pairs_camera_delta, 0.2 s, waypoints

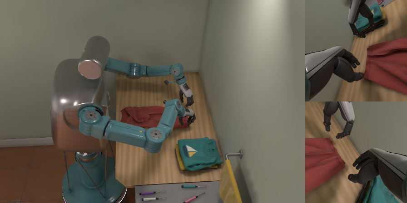R 194 122 1816, -2 71 71, 91 -28 31, 29, tips 16 25 124, 21 69 125, 4 68 125. L 202 8 1935, -2 70 71, -68 -53 51, 27, tips 15 -26 124, 21 -68 126, 4 -68 125. Base. Camera 2220, 2 -71 -71

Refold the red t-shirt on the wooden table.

R: position x=+3 y=-4 z=+7 rotation rx=-0.3 ry=+0.8 rz=+1.4 grip=-1 thumb thumb_x=+0 thumb_y=+0 thumb_z=+0 index index_x=+0 index_y=+0 index_z=+0 middle middle_x=+0 middle_y=+0 middle_z=+0 | L: position x=+3 y=+0 z=+1 rotation rx=-0.4 ry=-4.9 rz=-3.6 grip=+1 thumb thumb_x=+0 thumb_y=+0 thumb_z=+0 index index_x=+0 index_y=+0 index_z=+0 middle middle_x=+0 middle_y=+0 middle_z=+0 | base forward=+0 left=+0 turn_left=+0.0
